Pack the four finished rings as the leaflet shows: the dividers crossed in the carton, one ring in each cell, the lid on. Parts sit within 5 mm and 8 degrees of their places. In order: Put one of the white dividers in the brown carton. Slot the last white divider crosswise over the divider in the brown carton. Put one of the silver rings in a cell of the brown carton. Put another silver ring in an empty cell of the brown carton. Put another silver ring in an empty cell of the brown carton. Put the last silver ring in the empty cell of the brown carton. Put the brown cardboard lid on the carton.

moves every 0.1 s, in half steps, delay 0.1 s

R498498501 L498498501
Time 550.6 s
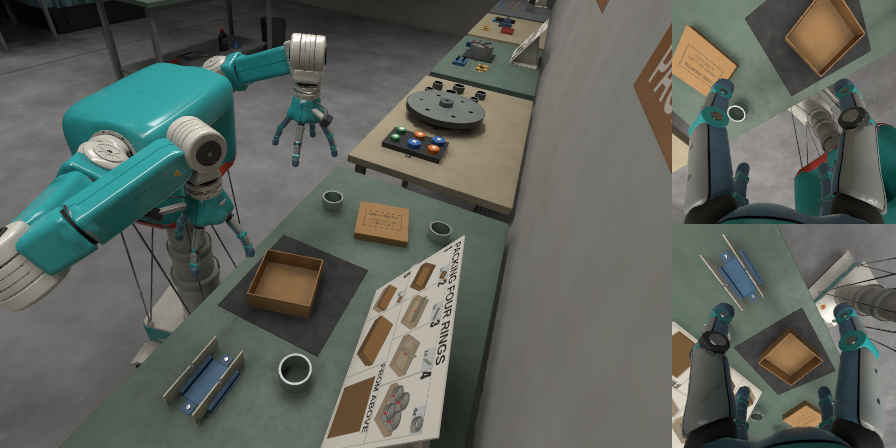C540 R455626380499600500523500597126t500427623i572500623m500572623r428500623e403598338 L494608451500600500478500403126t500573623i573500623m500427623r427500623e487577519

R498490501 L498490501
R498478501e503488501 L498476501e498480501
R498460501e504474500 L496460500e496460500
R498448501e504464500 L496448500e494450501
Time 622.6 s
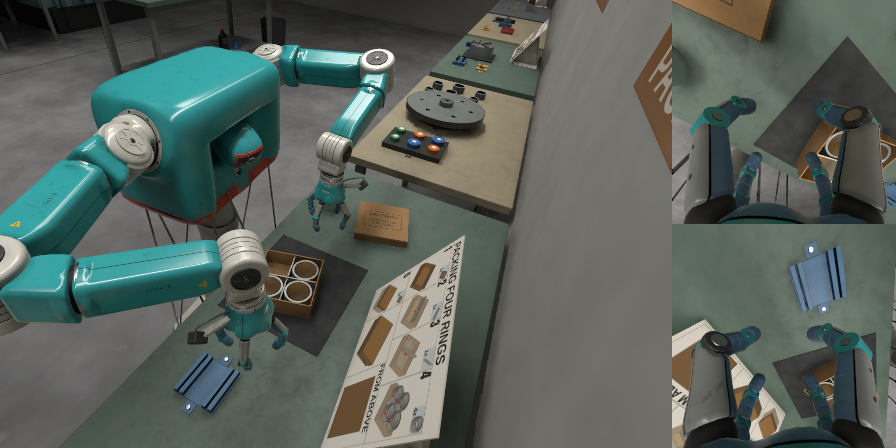C540 R477649343501600500504500600070t500458623i541500623m500542623r459500623e407592325 L512660452500600499587500450081t500547623i547500623m500453623r453500623e540580513

R498496501 L510504599502472499500
L511504596500472500500
L511506596500472500500e503492594
L511506596500474500500e497488595
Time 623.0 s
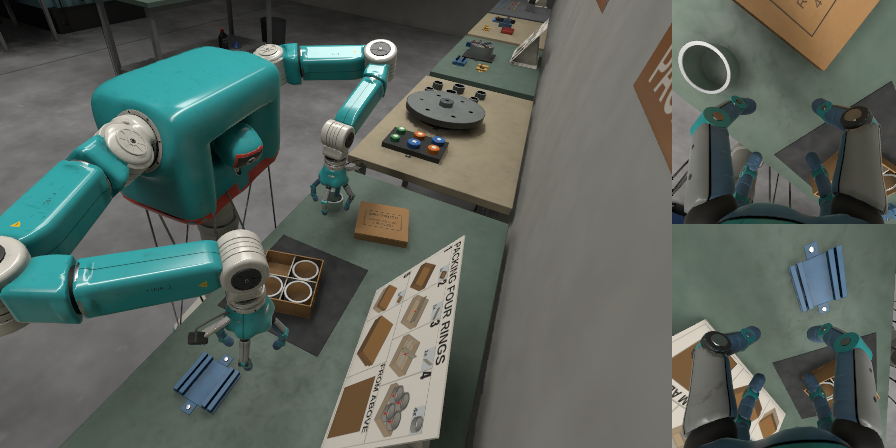C540 R477649343501600500504500600070t500458623i541500623m500542623r459500623e407592325 L515662473500600499595500469081t500547623i547500623m500453623r453500623e542579533

L511504596500474500500
L510504595502474499500
L509506588503474501500
L507504571501480502500
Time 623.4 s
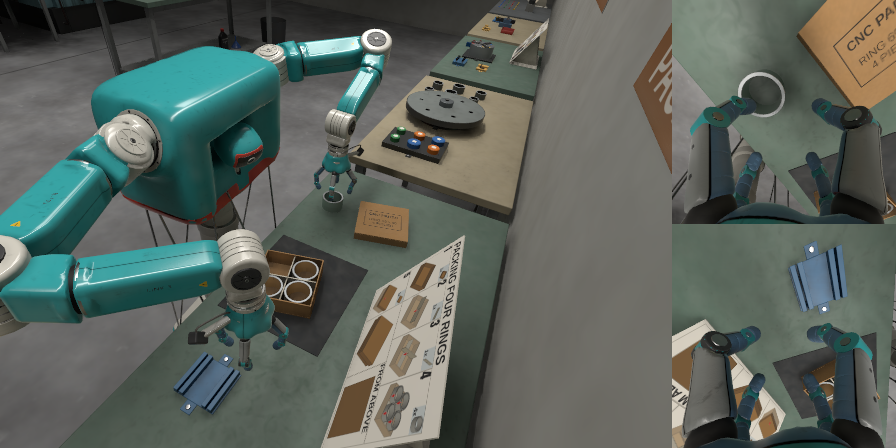C540 R477649343501600500504500600070t500458623i541500623m500542623r459500623e407592325 L517664493500600500599500488081t500547623i547500623m500453623r453500623e538578554

L502500542500488500500
hold
L500496500
hold
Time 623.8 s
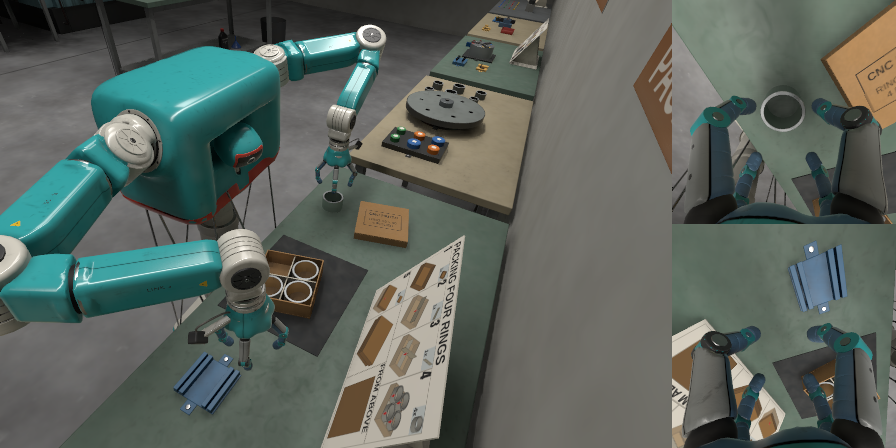C540 R477649342501600500504500600070t500458623i541500623m500542623r459500623e407592325 L517664498500600500600500494081t500547623i547500623m500453623r453500623e536578560

hold
hold
L500498500
L503498501
hold
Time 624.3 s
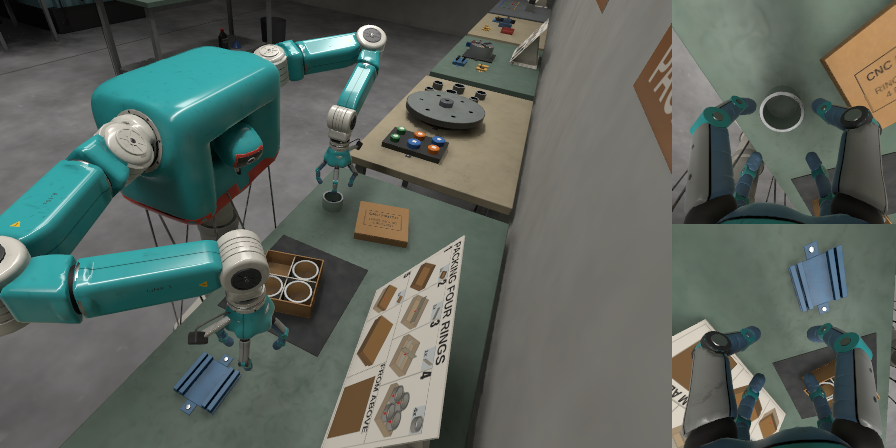C540 R477649343501600500504500600070t500458623i541500623m500542623r459500623e407592325 L518665498500600500600500494081t500547623i547500623m500453623r453500623e536578560

hold
hold
L494518501
L492540502e508526482
L492550502
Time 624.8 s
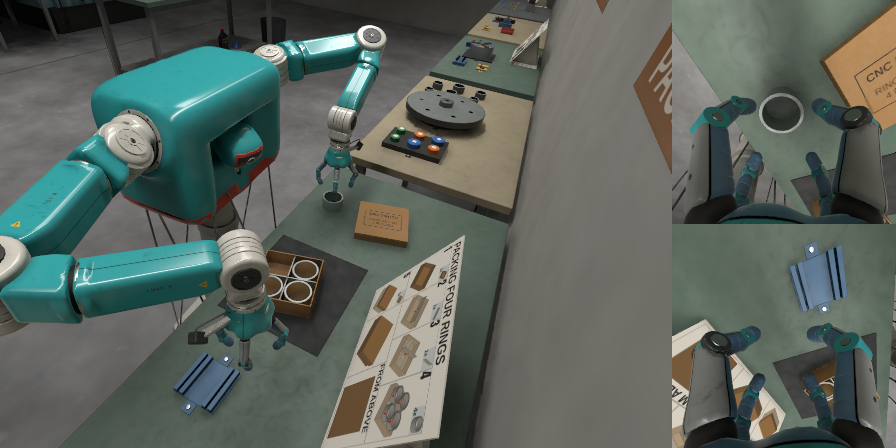C540 R477649343501600500504500600070t500458623i541500623m500542623r459500623e407592325 L517668498500600500600500494081t500547623i547500623m500453623r453500623e537581558

L496548500
L498540501
L498528501
L498514501
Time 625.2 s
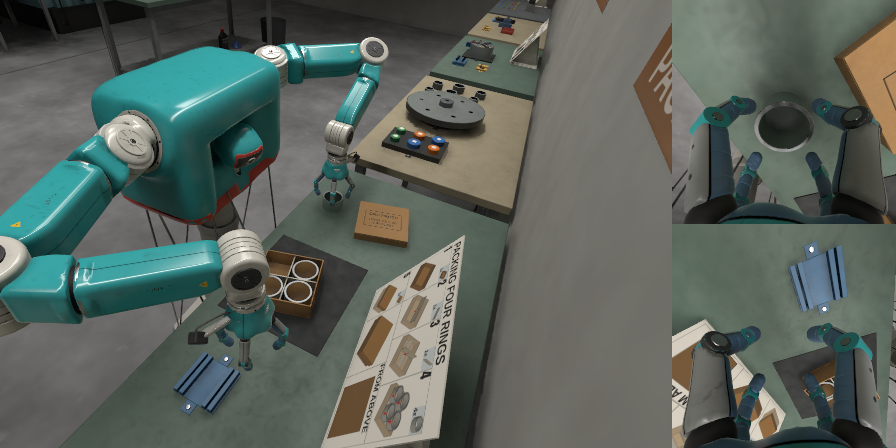C540 R477649343501600500504500600070t500458623i541500623m500542623r459500623e407592325 L517678499500600500600500494081t500547623i547500623m500453623r453500623e538587556

hold
hold
Lt500495500i496500500m500504500r504500500
Lt500488500i488500500m500511500r512500500
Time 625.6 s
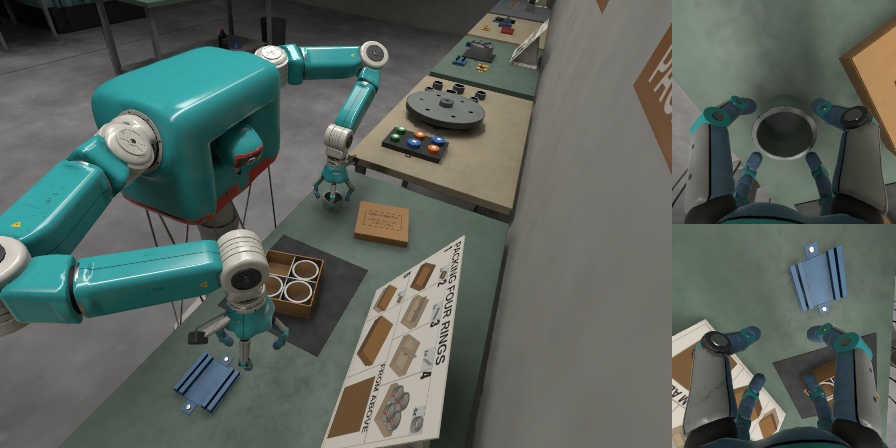C540 R477649343501600500504500600070t500458623i541500623m500542623r459500623e407592325 L517679499500600500600500494081t500547623i547500623m500453623r453500623e538588556

Lt500492499i489500499m500511499r511500499
Lt500498500i498500500m500502500r502500500
Lt500498500i497500500m500503500r503500500
Lt500487498i482500496m500517496r518500496
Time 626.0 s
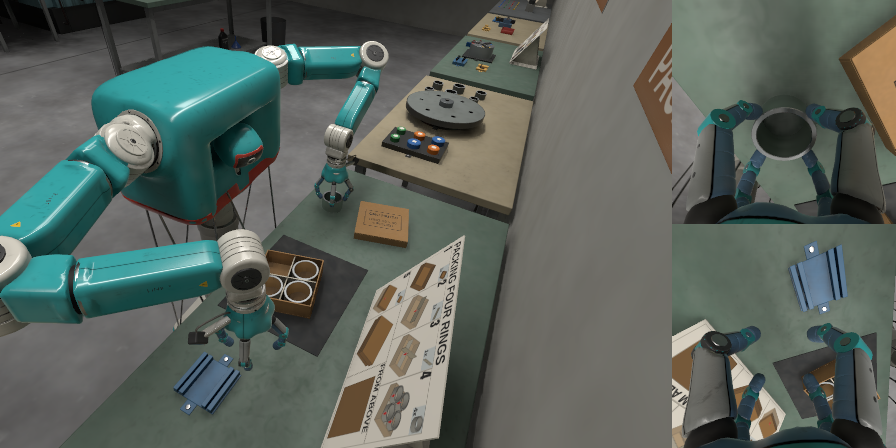C540 R477649343501600500504500600070t500458623i541500623m500542623r459500623e407592325 L517679499500600500600500494066t500540623i540500623m500461623r460500623e538588556

Lt500477493i468500489m500532489r532500489
Lt500473490i463500484m500536485r537500484
Lt500477492i468500487m500531488r532500487
Lt500480494i472500490m500527490r528500490
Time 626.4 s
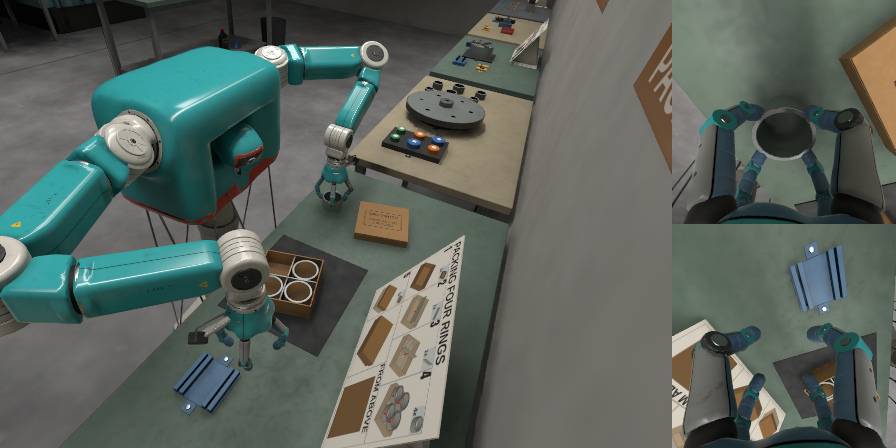C540 R477649343501600500504500600070t500458623i541500623m500542623r459500623e407592325 L517679499500600500600500494060t500537623i537500623m500464623r463500623e538588556

Lt500483495i475500492m500524492r525500492
Lt500484496i477500493m500522493r523500493
Lt500485496i479500494m500520494r521500494
L498490501t500486496i480500494r520500494
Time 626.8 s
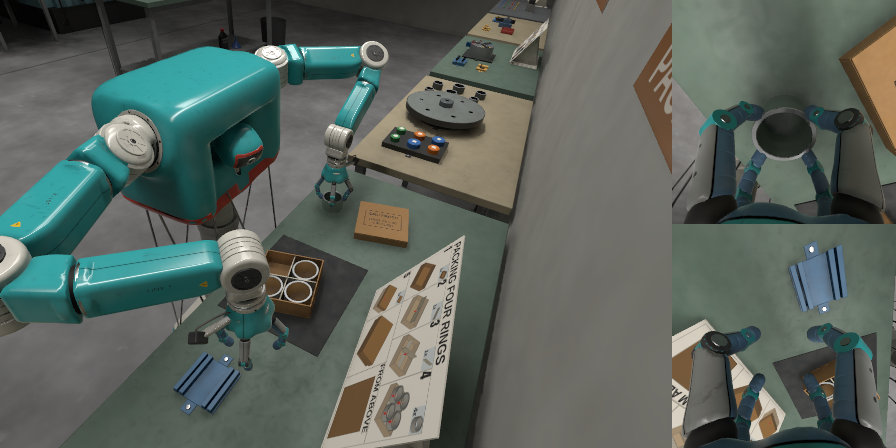C540 R477649343501600500504500600070t500458623i541500623m500542623r459500623e407592325 L517679499500600500600500494061t500538623i537500623m500463623r463500623e538588556

L500466500t500486497m500519495
L498434496i480500495r519500495
L490410481500494500500e495438491
L479406461500486500500
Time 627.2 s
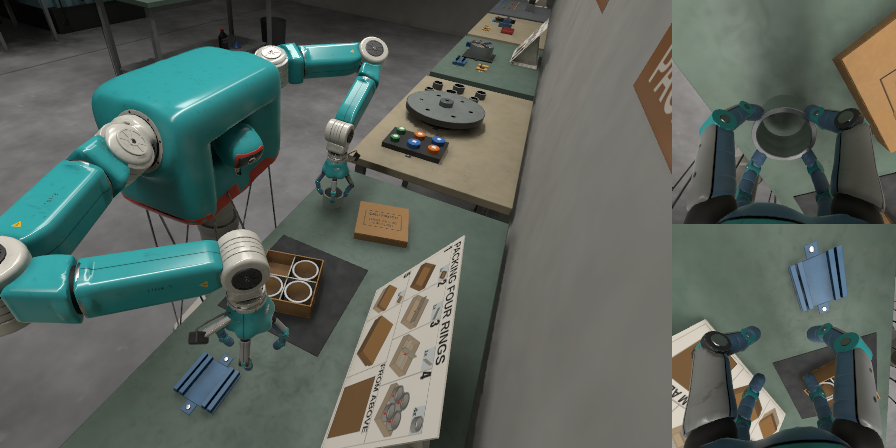C540 R477649343500600500504500600070t500458623i541500623m500542623r459500623e407592325 L516671498500600500600500494061t500538623i538500623m500463623r463500623e537580557

L467432434500480500500
L457466412501476502500
L452486399501474502500t500487497i481500495m500518496e519508371
L449492396500474500500e508510366
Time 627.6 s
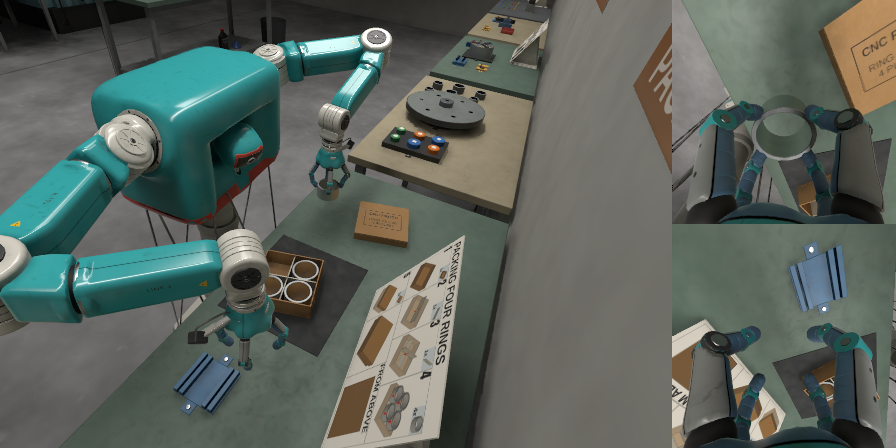C540 R477649343501600500504500600070t500458623i541500623m500542623r459500623e407592325 L509659483500600500600500510061t500538623i538500623m500463623r463500623e541577537

L447494397500474500500e496512370
L450494398500474500500e486514378
L451494397500474500500i482500495m500517495r518500495e481514388
L450494398497474499500e468512390
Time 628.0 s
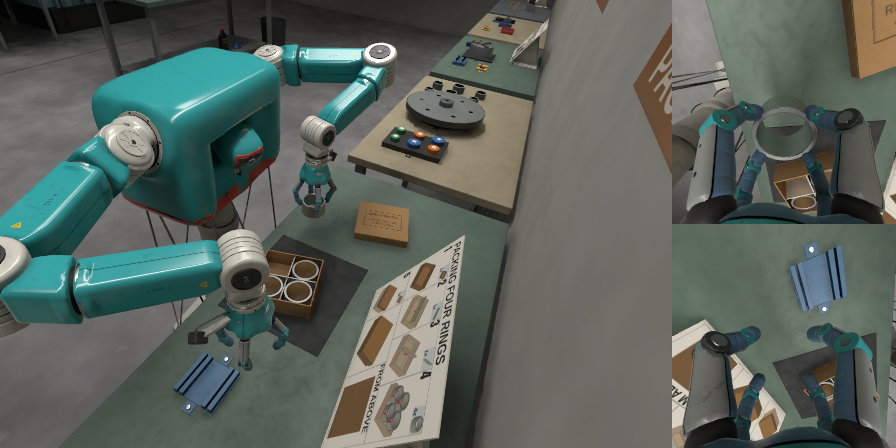C540 R477649343501600500504500600070t500458623i541500623m500542623r459500623e407592325 L499659460500600501596500529061t500538623i538500623m500463623r463500623e539580510

L448496399497474499500t500488497
L450496399500474500500
L450496398500474500500
L451500401498476501500t500487497
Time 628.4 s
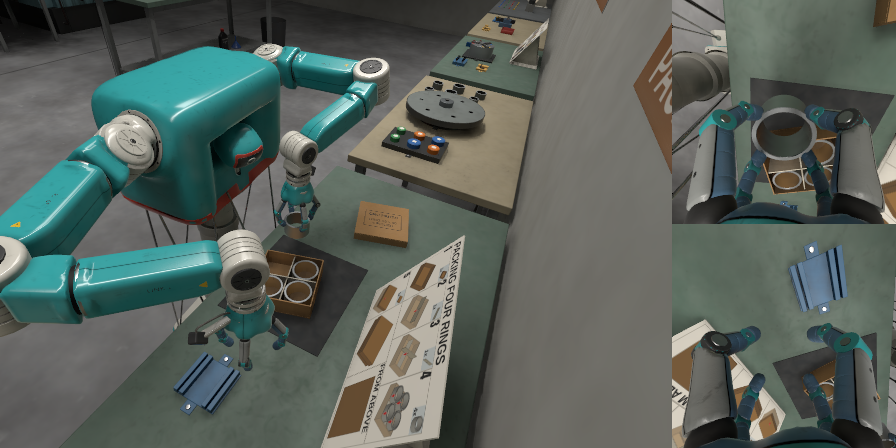C540 R477649343501600500504500600070t500458623i541500623m500542623r459500623e407592325 L489659438500600501588499547061t500538623i538500623m500463623r463500623e530584488

L454506411498482501500
L463512427497488499500
L479508457
hold
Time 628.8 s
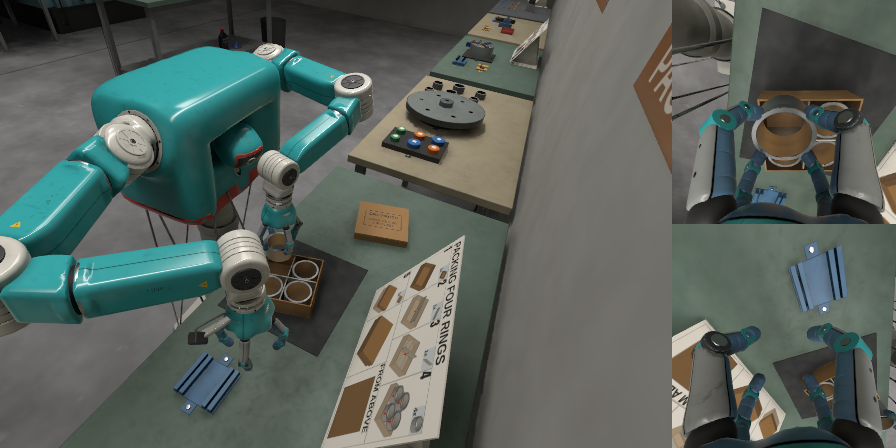C540 R477649342501600500504500600070t500458623i541500623m500542623r459500623e407592325 L480662420500600500582500557061t500538623i538500623m500463623r463500623e520588476

L500494500
hold
L498496501
L502504499
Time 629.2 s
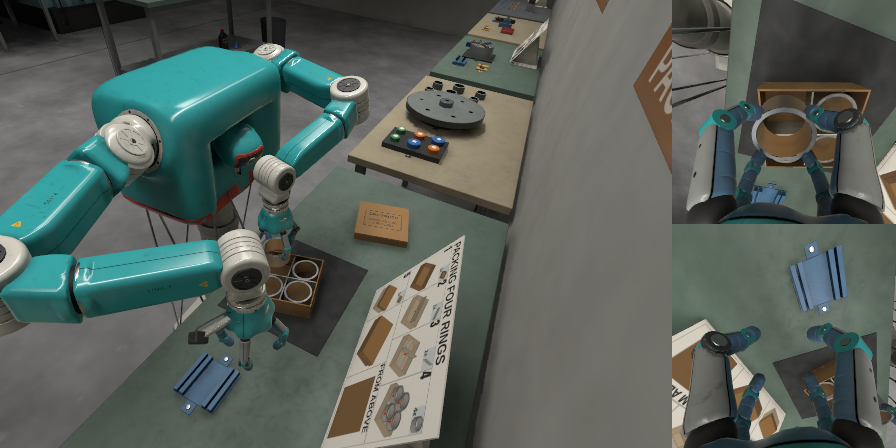C540 R477649342501600500504500600070t500458623i541500623m500542623r459500623e407592325 L480662419500600500582500557061t500538623i538500623m500463623r463500623e520588476

L503514496502502499500
L501520497
L499522498
L498524501
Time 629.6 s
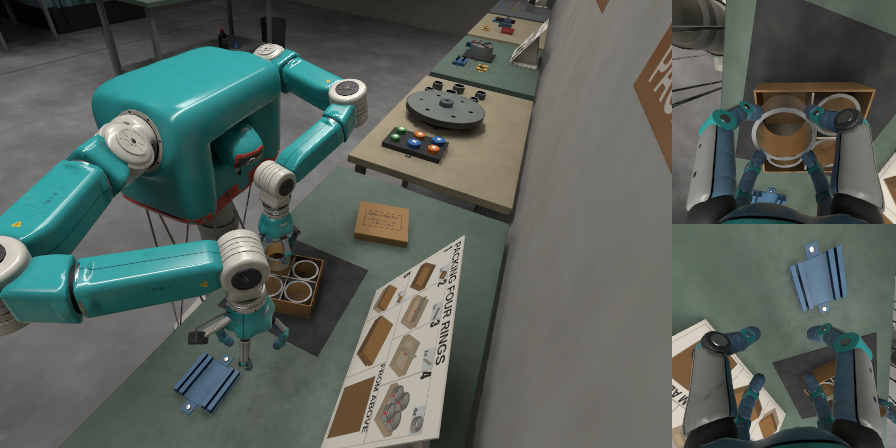C540 R477649342501600500504500600070t500458623i541500623m500542623r459500623e407592325 L481666418501600500583499556061t500538623i538500623m500463623r463500623e519591475

L499526503
L498526501
L498522501
L498516501
